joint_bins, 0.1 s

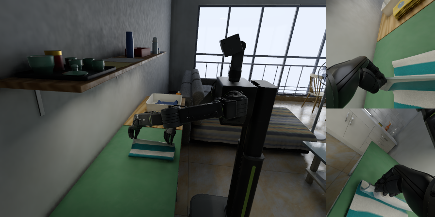R joints 27 24 -52 115 -132 66 166, 390 43 886, 4 12 -99, 25 96 13, 0, tips 13 35 106, 19 45 106, 3 46 108, -11 38 102, -24 40 92. L joints 82 22 -107 69 87 -30 -8, 631 39 893, 12 5 -99, -56 83 -2, 0, tips 10 -34 101, 17 -32 101, 2 -41 107, -11 -38 102, -23 -40 92. Torso joints 764. Base. Camera 288 1062 1500, 14 -93 -35, -99 -16 2

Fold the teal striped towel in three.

126 132 129 127 131 124 124 0 128 128 128 128 128 128 128 128 128 128 128 128 128 128 128 125 122 127 122 125 128 130 0 128 128 128 128 128 128 128 128 128 128 128 128 128 128 128 128 128 128 128
